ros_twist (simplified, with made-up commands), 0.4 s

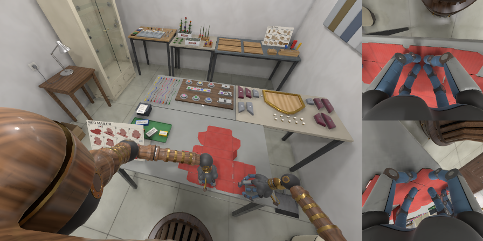R 496 -271 34, -7 51 -86, -12 85 52, 49, tips 0 -34 179, 35 0 179, 0 35 179, -35 0 179. L 463 -36 22, 2 -20 -98, -79 59 -14, 18, tips 0 17 177, 20 0 179, 0 -20 179, -17 -1 178. Base. Camera 105 27 1030, 60 23 -76, 36 -93 0

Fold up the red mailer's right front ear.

right_twist: {linear: {x: -0.002, y: 0.020, z: 0.000}, angular: {x: 0.00, y: 0.00, z: 0.00}}
right_gripper: {position: 0.050}
right_thumb: {thumb_x: 0.000, thumb_y: 0.000, thumb_z: 0.000}
right_index: {index_x: 0.000, index_y: 0.000, index_z: 0.000}
right_middle: {middle_x: 0.000, middle_y: 0.000, middle_z: 0.000}
right_ring: {ring_x: 0.000, ring_y: 0.000, ring_z: 0.000}
left_twist: {linear: {x: 0.000, y: 0.000, z: 0.000}, angular: {x: 0.00, y: 0.00, z: 0.00}}
left_gripper: {position: 0.028}
left_thumb: {thumb_x: 0.000, thumb_y: 0.006, thumb_z: 0.003}
left_index: {index_x: 0.000, index_y: 0.000, index_z: 0.000}
left_middle: {middle_x: 0.000, middle_y: 0.000, middle_z: 0.000}
left_ring: {ring_x: -0.005, ring_y: 0.002, ring_z: 0.001}
cmd_vel: {linear: {x: 0.000, y: 0.000}, angular: {z: 0.000}}
